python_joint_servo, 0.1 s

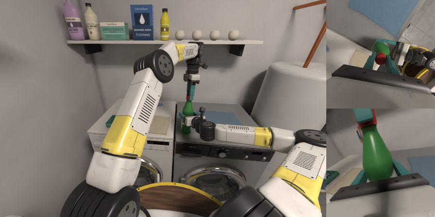R joints 55 81 73 128 1 -53 -87, 717 -59 130, 93 32 -20, 32 -95 0, 76. L joints -16 50 18 46 -22 90 -45, 703 -67 256, 0 0 -100, -96 -27 0, 34. Camera -45 9 579, 87 10 -48, 11 -99 0
right.servo_j([0.959, 1.414, 1.283, 2.232, 0.023, -0.926, -1.512])
right.gripper.move(0.076)
left.servo_j([-0.284, 0.870, 0.306, 0.801, -0.377, 1.570, -0.785])
left.gripper.move(0.034)

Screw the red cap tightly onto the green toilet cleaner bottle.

right.servo_j([0.960, 1.419, 1.281, 2.231, 0.018, -0.924, -1.510])
right.gripper.move(0.066)
left.servo_j([-0.250, 0.870, 0.386, 0.825, -0.434, 1.566, -1.231])
left.gripper.move(0.025)
